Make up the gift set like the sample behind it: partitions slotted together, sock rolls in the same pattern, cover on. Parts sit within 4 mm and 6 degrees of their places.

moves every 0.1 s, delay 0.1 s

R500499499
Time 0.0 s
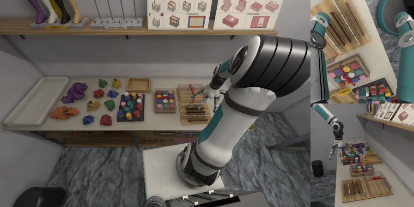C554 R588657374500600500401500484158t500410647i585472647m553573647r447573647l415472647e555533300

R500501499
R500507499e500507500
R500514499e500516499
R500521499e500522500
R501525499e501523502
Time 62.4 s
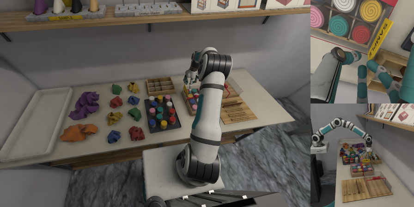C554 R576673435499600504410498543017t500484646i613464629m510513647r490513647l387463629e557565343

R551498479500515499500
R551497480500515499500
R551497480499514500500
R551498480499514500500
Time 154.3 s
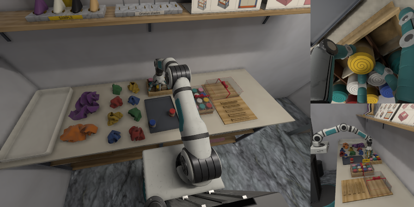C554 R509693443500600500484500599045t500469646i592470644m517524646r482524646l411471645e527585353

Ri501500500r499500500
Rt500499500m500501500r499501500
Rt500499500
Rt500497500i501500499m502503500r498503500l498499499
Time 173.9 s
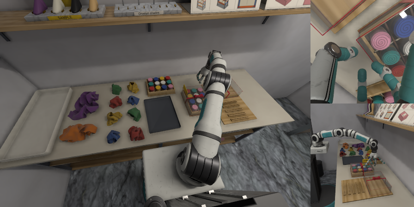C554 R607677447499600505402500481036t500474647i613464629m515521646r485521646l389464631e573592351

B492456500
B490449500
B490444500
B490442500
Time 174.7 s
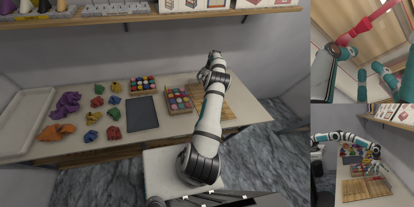C554 R606678448499600505402499481036t500474647i613464629m515521646r485521646l389464631e571592351

B495474500
B498487500
hold
hold
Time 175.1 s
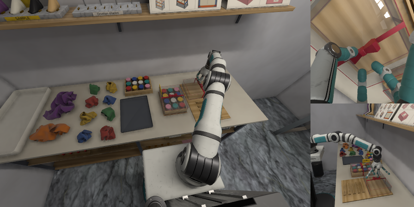C554 R606678448499600505402499481036t500474647i613464629m515521646r485521646l389464631e571592351

hold
hold
hold
hold
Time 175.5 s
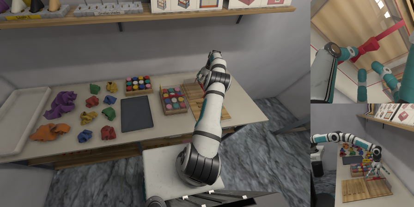C554 R607677448499600505402500481036t500474647i613464629m515521646r485521646l389464631e572592351

hold
R499500499
R500508499
R502516499t500502500m499500501r501499500l498499498
R502520499t500506500m498497501r503496500
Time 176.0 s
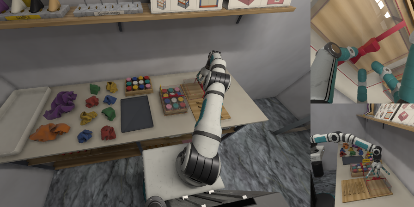C554 R607679448499600505402500481036t500474647i613464629m515521646r485521646l389464631e572593351

R500518499m497496500
R499510498t500506500m497495500r503496500
R499503498t500506500m496495500r503496500
Rt500506500m497496500r503496500
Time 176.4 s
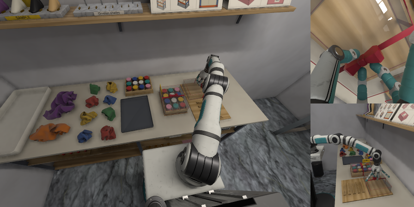C554 R607686447499600505402500481026t500480647i613464629m513518647r487517647l387463629e573597352

Rt500506500m496495500r503496500
Rt500506500m496495500r503496500
Rt500504498m498497498r502497498
Rt500512492i496501503m494491493r506491494l502501502
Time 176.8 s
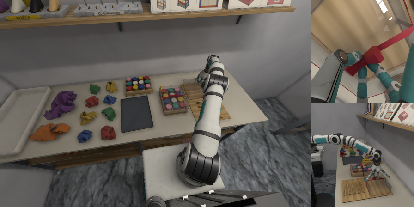C554 R608686448499600505402500481017t500486648i613464629m510514648r490514648l387463629e573597352

R499499499t500519486i494502505m490485488r510486489l505502505
Rt500521485i494502505m489484488r511484488l508503507
R499490499t500520486i494502505r510485489l508502506
R500477498t500520487i494502505l506502505
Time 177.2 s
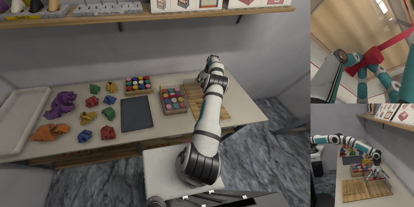C554 R607687448499600505402500481014t500487646i608465633m509513646r491513646l392465633e573597352

R500462499i494502504l506502504
R499450498i494502504l506502504
R491448499i493502504
R475455500i493502504l505502503
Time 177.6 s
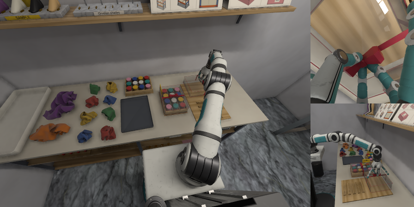C554 R607674447499600505402500482014t500487646i601468639m509513646r491513646l400468640e572591350

R459469501i493502504l505502503
R448480502i494502503l505502503
R444487502i495502503m490484489l504501502
R442489502
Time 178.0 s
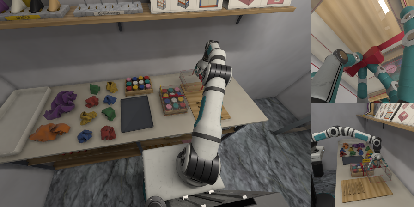C554 R593660449499600505402500481014t500487646i593470643m509513646r491513646l406470643e565579349

R443489502500501500500
R444489502l502501501
R444489502
R443490502
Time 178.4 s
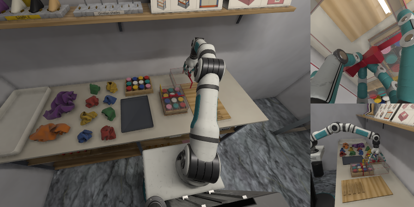C554 R569656450499600505402500482014t500487646i590471645m509513646r491513646l408470644e554572347

R443489502
R444489502
R444489503
R444490503
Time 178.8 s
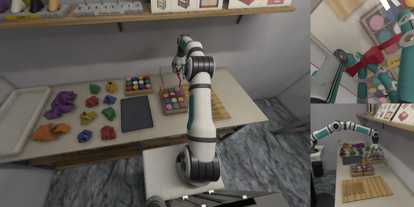C554 R544652451500600505402500482014t500487646i590471645m509513646r491513646l409471645e543571347

R444490502500501501500
R444489502
R445489502
R445490502m491483488r509484489l502500500
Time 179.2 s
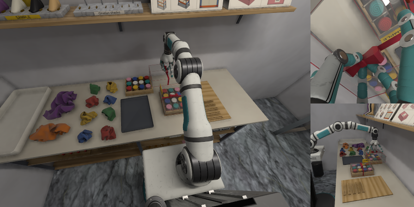C554 R520649453499600505401500483014t500487646i590471645m509513646r491513646l409471645e533574349

R447491502
R465494500501500500500
R487497499
hold
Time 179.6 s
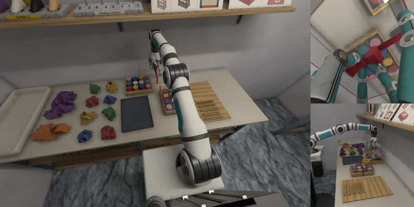C554 R499646454500600505401501483013t500487646i590471645m509513646r491513646l412471645e524582351

R504497498500500501500
hold
hold
hold
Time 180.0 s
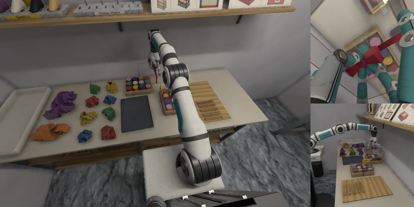C554 R499646454499600506401500483013t500487646i590471645m509513646r491513646l412471645e523582351

hold
R503498498
hold
R503498498
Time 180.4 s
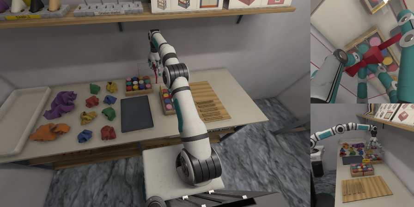C554 R499646454499600506401500483013t500487646i590471645m509513646r491513646l412471645e524582351

hold
hold
hold
B502507500
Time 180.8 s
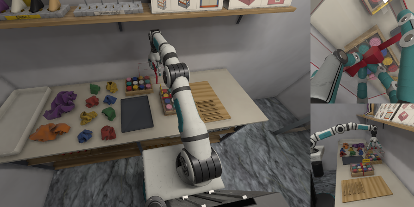C554 R500646454499600506401500483013t500487646i590471645m509513646r491513646l412471645e524581350

B507520500
B512535500
B515546500
B516550500
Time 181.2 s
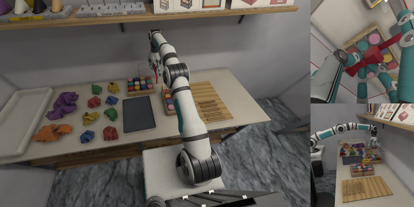C554 R499646454498600506401499483013t500487646i590471645m509513646r491513646l412471645e522582351

B516548500
B513539500
B508524499
hold
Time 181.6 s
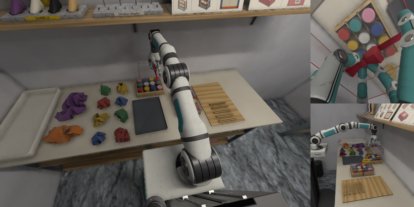C554 R500646454499600506401500483013t500487646i590471645m509513646r491513646l412471645e525581350

hold
hold
Rm491483489r508484490
hold
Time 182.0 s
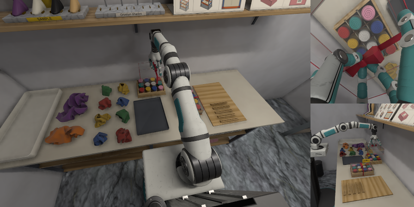C554 R500646454499600506401500483013t500487646i590471645m509513646r491513646l412471645e524581350

hold
hold
hold
hold
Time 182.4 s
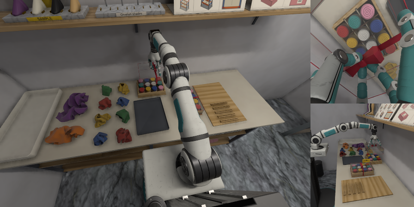C554 R499646454499600505401500483014t500487646i590471645m509513646r491513646l412471645e524581350

hold
R495508499
R488520500
R481532501
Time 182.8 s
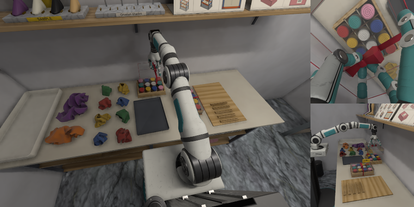C554 R499647454499600506401500483014t500487646i590471645m509513646r491513646l412471645e523582351

R478536501
R483533500
R491524499
R498511498500500501500
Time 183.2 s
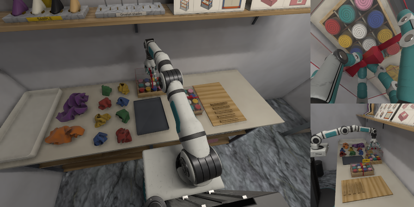C554 R490662455499600505401500483014t500487646i590471645m509513646r491512646l412471645e519592353

R500502498
hold
hold
R501509498500500499500
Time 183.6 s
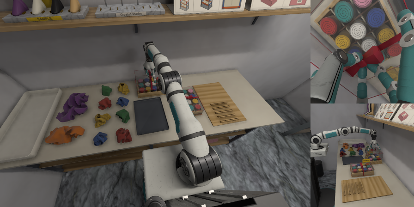C554 R489666455499600505401499483014t500487646i590471645m509513646r491513646l412471645e519594354

R501520498500501499500
R501524498500501499500
R501520499
R501520498
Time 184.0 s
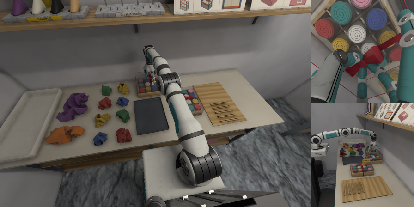C554 R489673455500600505401501484014t500487646i590471645m509513646r491512646l412471645e518598354

R501520498
R502521498
R502522499t500515491m494487492r506488493
R502515499t500505497m498495498r502496498
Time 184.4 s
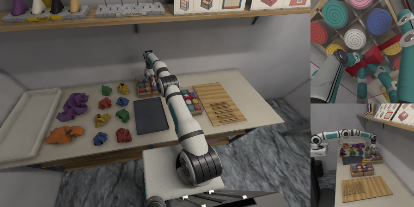C554 R489684455500600505401501484014t500487646i590471645m509513646r491512646l411471645e518604355

R501505499t500499500m500501500r500501500
Rm500501500
Rr499501500
Rt500500499m501501499
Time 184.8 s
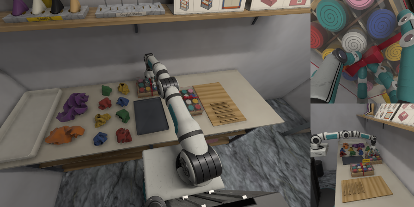C554 R489687455500600505401501484017t500485647i590471645m510514647r490514646l412471645e518605356

Rt500497499i503499499m502502499r498502499l497499499
Rt500492500i510497495m505506500r495506500l490497495
R501495498t500496500i510496494m502502500r498502500l489497494
R501485498t500496500i510496493m502503501r497504501l488496492
R502473497t500495500i512496491m503504500r497505500l489496492
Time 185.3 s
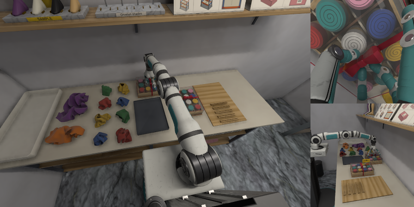C554 R489687455500600505401501484028t500479647i597469641m513518646r487518646l404469641e518605355

R502464495t500491500i511497491m505507500r495508500l491497494
R503462489t500489500i509497493m506509500r494509500l494498495
R504469480499500500500t500489500m507510500r493509500l494498496
R506476472t500489500m507510500r493509500l495499496
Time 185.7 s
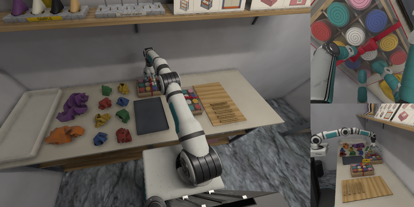C554 R489674453500600505401501484044t500470646i610464632m517524646r483525646l392465633e518593353

R507482465498500500500i501500499
R508486459497500500500m502503500
R508489456
R508489457498500500500
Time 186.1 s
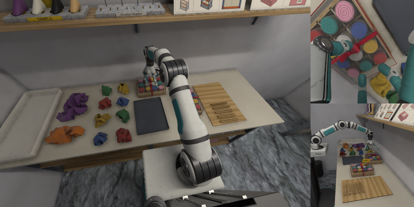C554 R492666439500600503401501484065t500460646i612464630m524533646r476533646l387464629e520571345

R507490463498500500500
R506493472498500500500
R504496484498500500500
hold
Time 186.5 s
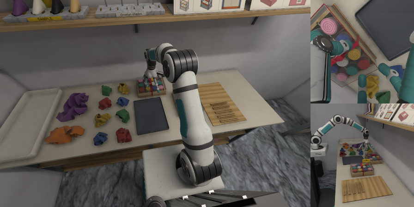C554 R494663424500600501401500484066t500459646i613464629m524533646r476534646l387464629e522557335

hold
hold
hold
hold
